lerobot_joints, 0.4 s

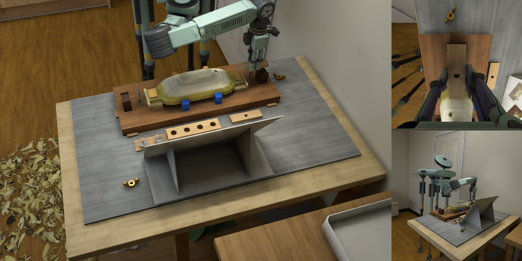R joints 33 111 -65 124 -59 97 8, 500 204 154, 0 0 -100, 100 0 0, 35. Torso joints 578. Base. Camera 1520 -328 1120, -60 18 -78, 28 96 1
{"j1.pos": 32.7, "j2.pos": 111.1, "j3.pos": -65.4, "j4.pos": 124.5, "j5.pos": -58.5, "j6.pos": 96.7, "j7.pos": 8.3, "grip.pos": 30, "t1.pos": 578.2, "forward.pos": 0.0, "left.pos": 0.0, "turn_left.pos": 0.0}

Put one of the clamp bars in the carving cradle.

{"j1.pos": 33.0, "j2.pos": 110.7, "j3.pos": -66.0, "j4.pos": 125.4, "j5.pos": -59.5, "j6.pos": 95.7, "j7.pos": 9.0, "grip.pos": 22, "t1.pos": 578.2, "forward.pos": 0.0, "left.pos": 0.0, "turn_left.pos": 0.0}
